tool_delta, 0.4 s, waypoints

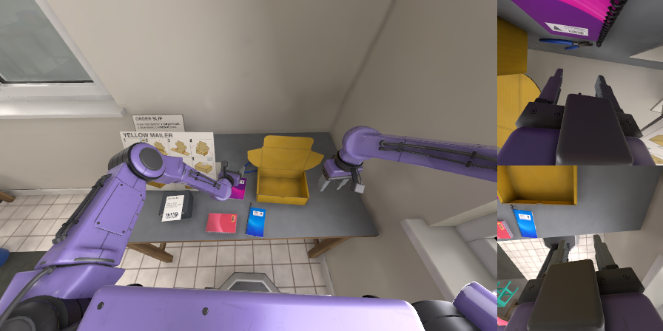R 283 500 305, -1 100 0, 99 0 13, 50. L -64 682 521, 26 40 88, -96 0 28, 63. Base. Camera 754, 0 79 62, 100 0 0

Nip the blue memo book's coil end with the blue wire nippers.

R500500500 L507471545538542526509 B500500500
